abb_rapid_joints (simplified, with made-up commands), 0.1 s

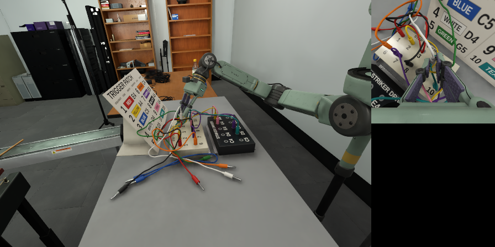R joints 74 74 -61 92 -80 89 -39, 763 -184 111, 37 52 -77, 82 -57 1, 13. Torso joints 601. Base. Camera 579 494 447, 22 -84 -49, -97 -22 -6
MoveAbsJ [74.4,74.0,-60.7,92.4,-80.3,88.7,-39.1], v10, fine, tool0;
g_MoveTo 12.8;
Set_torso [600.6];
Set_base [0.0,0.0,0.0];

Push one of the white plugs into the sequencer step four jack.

MoveAbsJ [76.1,73.8,-60.4,92.4,-79.6,89.7,-40.5], v100, fine, tool0;
g_MoveTo 0.0;
Set_base [-0.1,0.1,0.0];
